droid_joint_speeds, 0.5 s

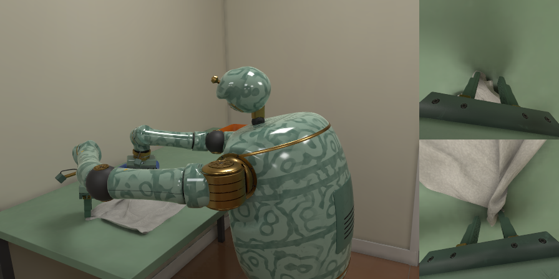R joints 94 7 -66 52 99 -115 -57, 689 -91 21, 17 -1 -99, 70 71 11, 40. L joints 102 22 -86 61 112 -102 -65, 689 177 23, 16 0 -99, 70 -70 12, 40. Torso joints 204. Base. Camera -308 953 548, 52 -82 -24, -85 -52 -5

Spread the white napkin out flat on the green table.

[0.15, 0.00, 0.04, -0.05, 0.19, -0.22, 0.13, 0.62, 0.14, -0.01, 0.03, -0.05, 0.18, -0.20, 0.09, 0.62, 0.000, 0.000, 0.000, 0.000]
